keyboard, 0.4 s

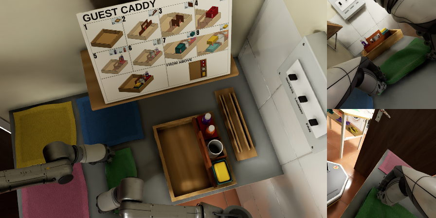R -182 1210 42, 7 100 2, -97 7 -25, 0, tips 18 47 132, 25 62 135, 6 61 135, -11 56 131. L -224 1209 217, 12 99 3, -96 12 -25, 0, tips 18 -47 133, 27 -61 136, 6 -61 136, -11 -54 131. Base. Camera 2083, 1 94 34, 100 -1 0

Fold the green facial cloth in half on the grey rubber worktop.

R> a2 r1 s1 thumb -2 -17 9 index 2 10 5 middle 0 5 2 ring 0 4 0 L> a3 s1 thumb -2 17 9 index 2 -11 5 middle 0 -6 2 ring -1 -5 0
